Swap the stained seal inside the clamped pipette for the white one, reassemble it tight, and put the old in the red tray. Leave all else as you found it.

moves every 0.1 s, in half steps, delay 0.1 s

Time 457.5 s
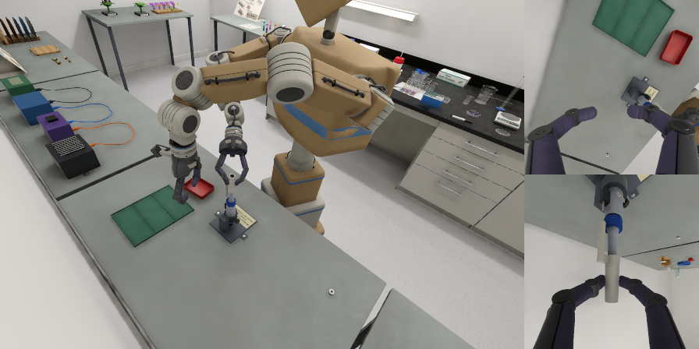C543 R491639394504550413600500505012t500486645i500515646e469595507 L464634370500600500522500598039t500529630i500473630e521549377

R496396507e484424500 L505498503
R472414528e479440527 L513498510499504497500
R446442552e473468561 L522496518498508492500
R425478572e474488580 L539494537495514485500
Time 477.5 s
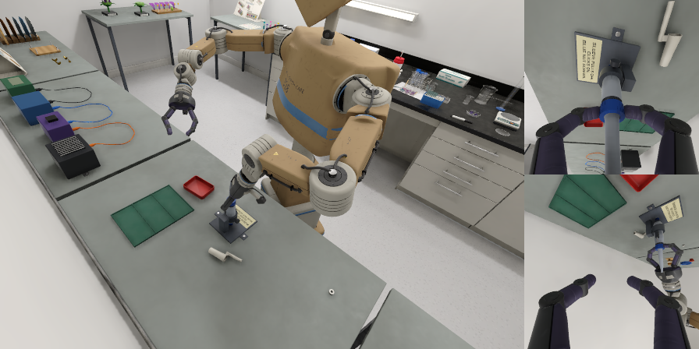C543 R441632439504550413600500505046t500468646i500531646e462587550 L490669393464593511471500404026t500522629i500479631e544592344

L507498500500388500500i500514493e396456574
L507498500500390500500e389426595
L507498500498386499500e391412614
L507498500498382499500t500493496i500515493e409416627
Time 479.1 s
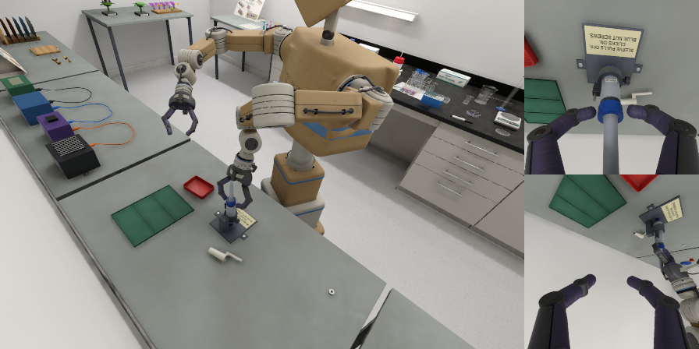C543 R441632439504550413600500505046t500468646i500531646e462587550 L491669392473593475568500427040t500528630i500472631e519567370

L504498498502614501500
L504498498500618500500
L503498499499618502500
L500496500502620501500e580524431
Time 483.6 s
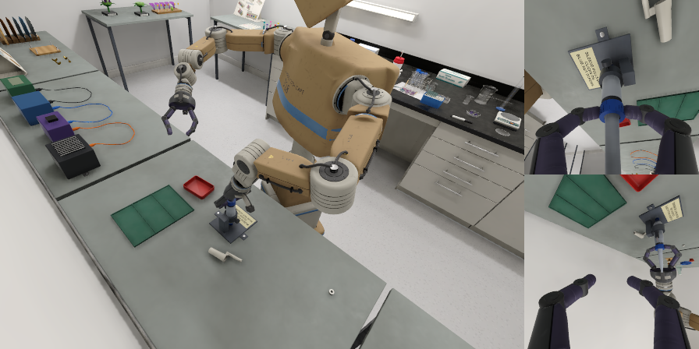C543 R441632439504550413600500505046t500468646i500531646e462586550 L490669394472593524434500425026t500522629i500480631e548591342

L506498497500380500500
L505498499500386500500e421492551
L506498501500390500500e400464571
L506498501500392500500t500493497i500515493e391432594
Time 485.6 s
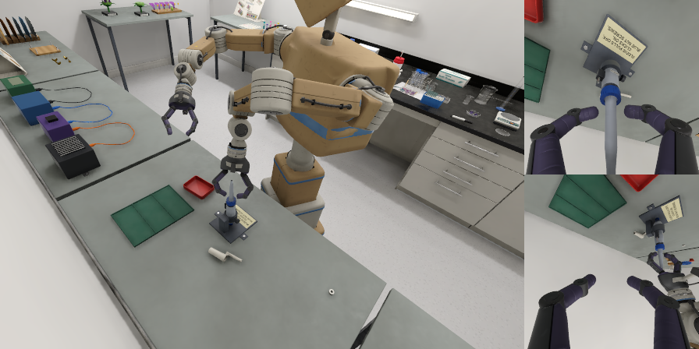C543 R441632439504550413600500505046t500468646i500531646e462586550 L491661392494593463599500485029t500522630i500477631e514562383

Lt500499500i500505500
Lt500503500i500505500
Li500505500
Li500505500
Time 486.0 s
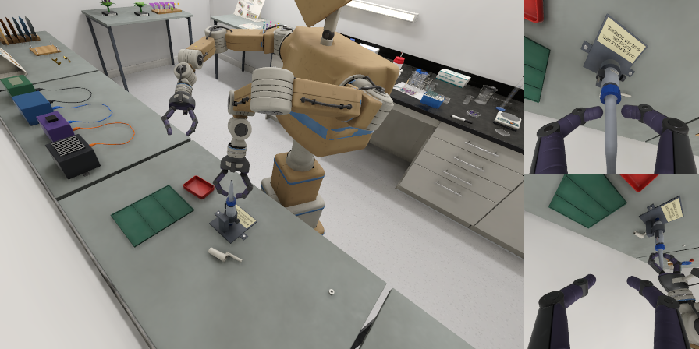C543 R441632439504550413600500505046t500468646i500531646e462586550 L491661392494593463599500485023t500522630i500482631e514562383

Li500505500
Li500502500
Lt500492497i500508495
Lt500484493i500518488
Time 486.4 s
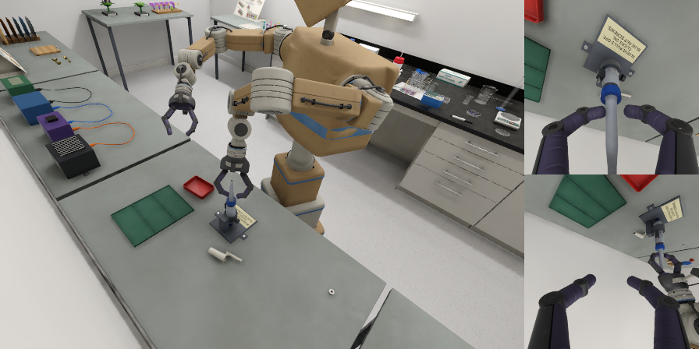C543 R441632439504550413600500505046t500468646i500531646e462586550 L491661392494593463599500485021t500523630i500486631e514562383

Lt500478487i500528477
Lt500482488i500529475
Lt500482490i500531475
L505496499t500482489
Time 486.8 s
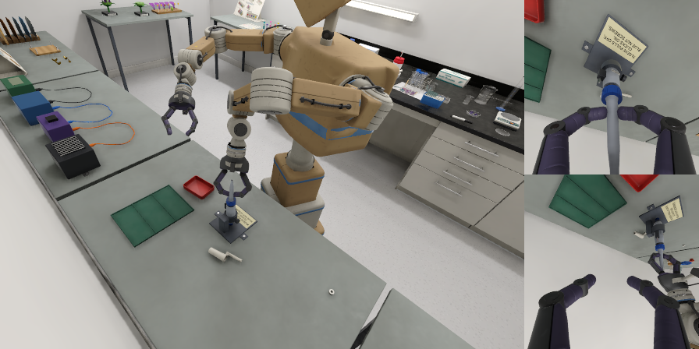C543 R441632439504550413600500505046t500468646i500531646e462586550 L491661392494593463599500485010t500514627i500488629e514562383

L505492499i500532474
L506488497
L506488497t500484489i500530475
Lt500485489i500529476
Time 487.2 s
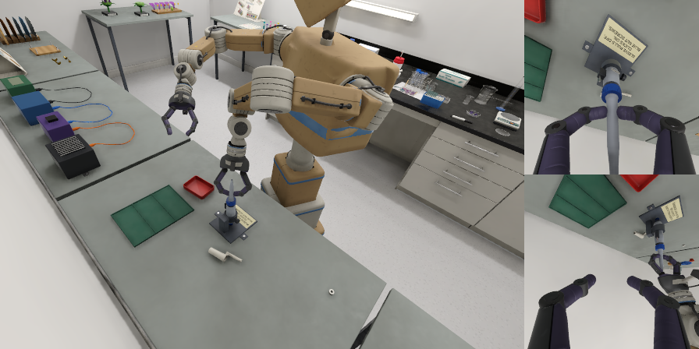C543 R441632439504550413600500505046t500468646i500531646e462586550 L491659392494593463599501485009t500514628i500488631e515561383

L506494497t500486491i500528478
L506488497t500487491i500527479e502486504
L506476497501502498500i500526480e506470510
L506456497500508500500t500488492e513454505
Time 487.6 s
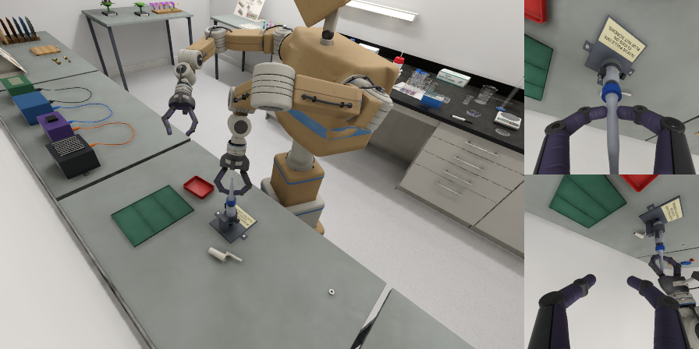C543 R441632439504550413600500505046t500468646i500531646e462586550 L491657392494593463599500485010t500514628i500488631e515557384

L506432497500512500500e521444496
L508426495500518500500e527444486
L515436486500524500500i500525480e531452474
L531480472500530500500e528478461
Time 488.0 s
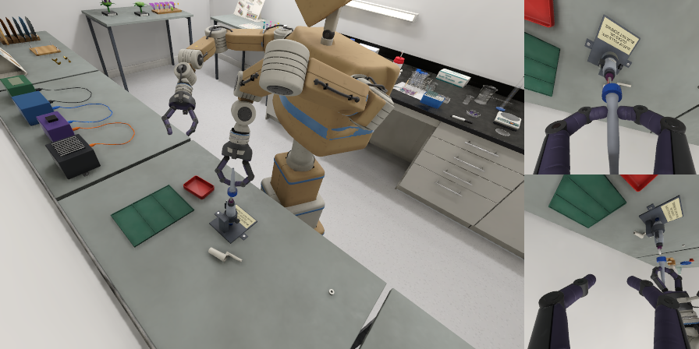C543 R442632439504550413600500505046t500468646i500531646e462585550 L492645391489593464596501473010t500514628i500488631e521546381

L548540454500534500500
L561592443499538497500
L567608442501538498500e506592427
L566608444500538500500e519606416
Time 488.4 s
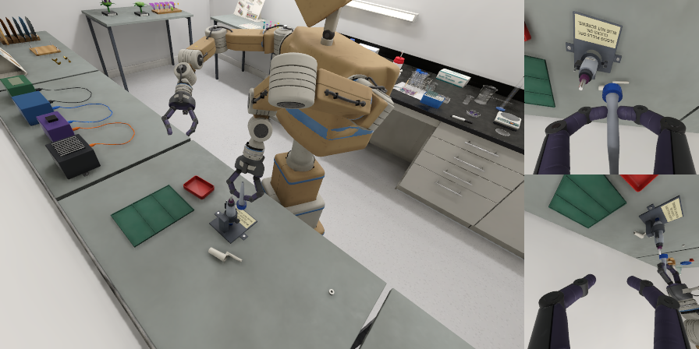C543 R441632439504550413600500505046t500468646i500531646e462586550 L503659381481593468586500449010t500514628i500488631e523555368

L564604447501536503500e547624397
L558594453501534503500e574626395
L547580460500526500500e586612409
L533572471500520500500e587596435
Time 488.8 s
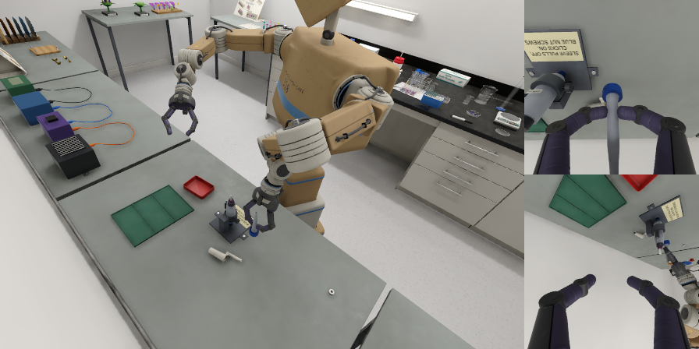C543 R442632439504550413600500505046t500468646i500531646e462585550 L514679372474593474572500431009t500514628i500488631e535579349

L517564482499510502500e567580461
L510554492499506502500e543558481
L503540499e521538496
L501528503
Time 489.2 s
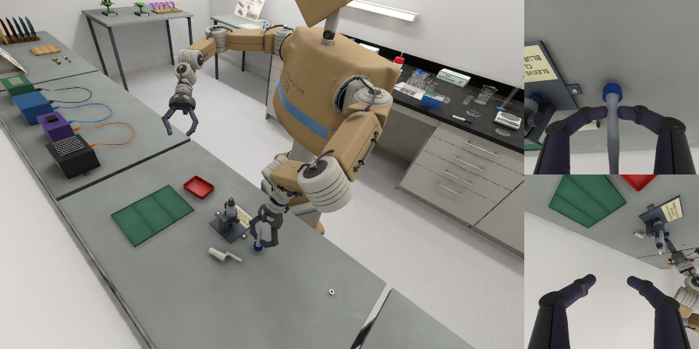C543 R442632439504550413600500505046t500468646i500531646e462586550 L516691369473593474568499427009t500514628i500488631e545592344

L501520503
L501516503t500493496i500515490
L501508503t500499500i500502500
Lt500502500i500498500
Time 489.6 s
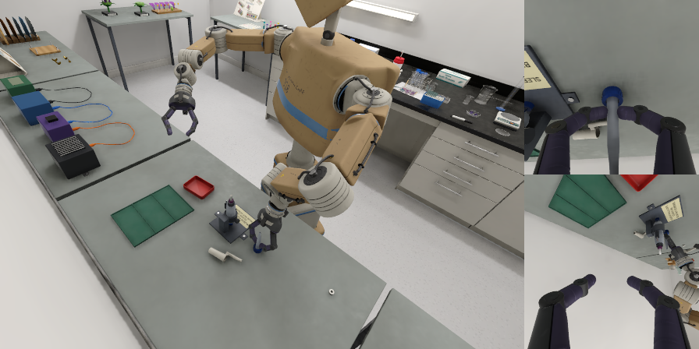C543 R442632439504550413600500505046t500468646i500531646e462586550 L516695369473593475568500427010t500515628i500489630e546595344

Lt500504500i500496500
Lt500509502i500490500
Lt500509502i500490500
Lt500503501i500493500
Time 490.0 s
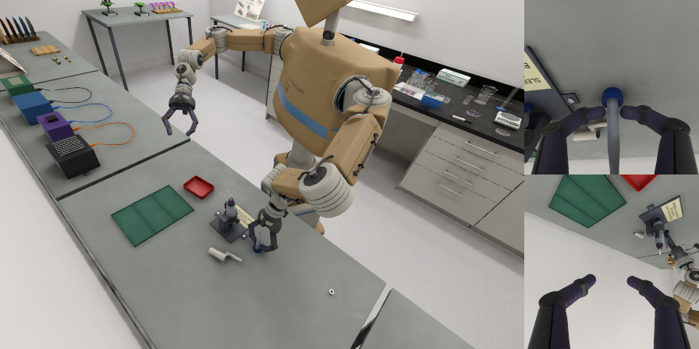C543 R441632439504550413600500505046t500468646i500531646e462586550 L516695369473593475568500427025t500523630i500481631e546595344

Li500498500
hold
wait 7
L501498503
hold
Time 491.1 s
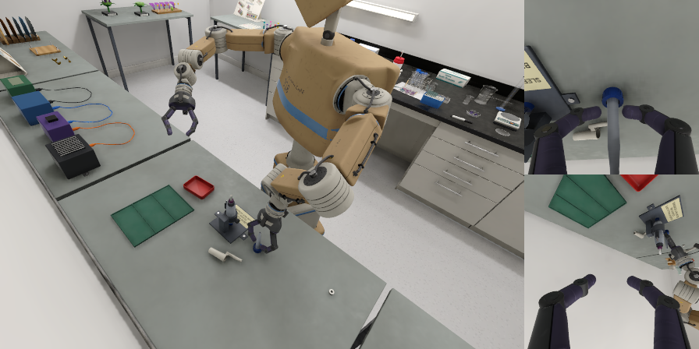C543 R442632439504550413600500505046t500468646i500531646e462586550 L516695369473593475568500427027t500522630i500479631e546595344

L501496503
L501496503
hold
L502496501
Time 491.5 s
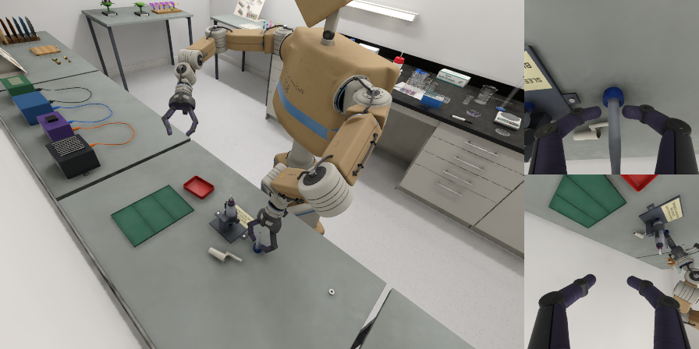C543 R442632439504550413600500505046t500468646i500531646e462586550 L516695370473593475568500427027t500522630i500479631e546595344

L502486501500496500500
L502472501500494500500
L501448503500488500500
L501422503500484500500
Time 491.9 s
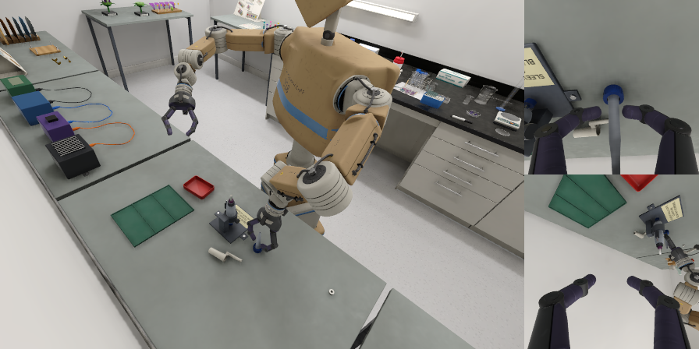C543 R442632439504550413600500505046t500468646i500531646e462586550 L516691369474593474570500429027t500522630i500479631e544592344

L500402504500480500500e457424519
L497390505499480497500t500495501i500505500e448394525
L480392518504496493500e469388521
L460406537511518486500i500505500
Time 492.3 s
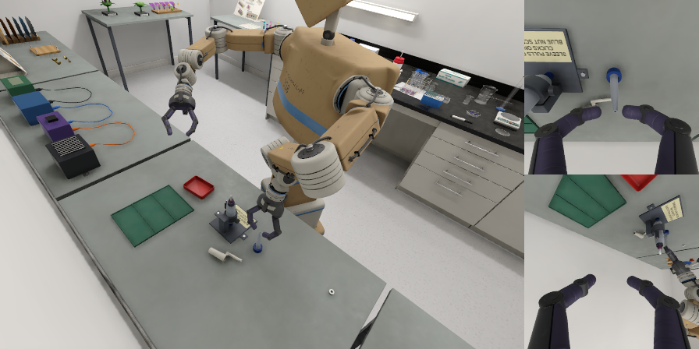C543 R441632439504550413600500505046t500468646i500531646e462586550 L515672370477593472578501438023t500520630i500481631e537574348

L441430556518542478500t500500499i500502499
L428450567522560474500t500495496i500511494
L427464569521564473500t500500499i500503499
L433470563517560475500t500495497i500510495
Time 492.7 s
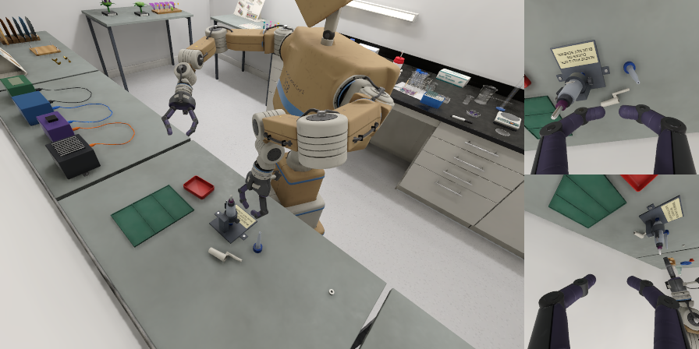C543 R442632439504550413600500505046t500468646i500531646e462586550 L503659382486598490555499417011t500516628i500488628e536565350

L444482555510552478500t500501502i500496503
L458494543507540483500e453496551
L478508526504524489500e467504536
L492518509e483510518
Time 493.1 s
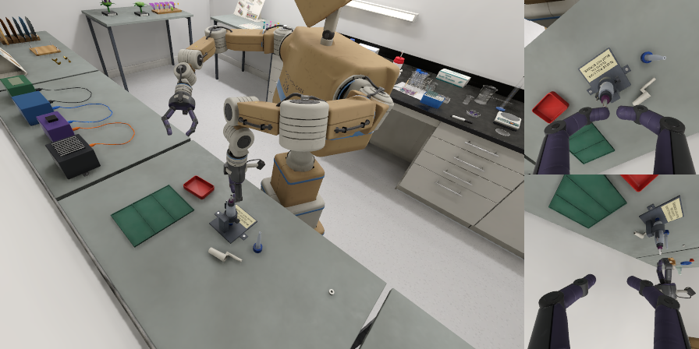C543 R441632439504550413600500505046t500468646i500531646e462585550 L492657393499600500525500403012t500515629i500487630e527564360

L502518501500502500500
L503508499
hold
hold
